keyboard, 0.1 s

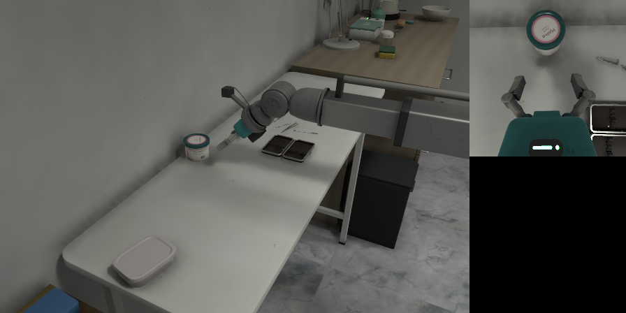R -25 497 899, -63 72 30, 44 0 90, 70. Camera 563, 0 52 86, 100 1 0

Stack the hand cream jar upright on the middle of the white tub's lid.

> f9
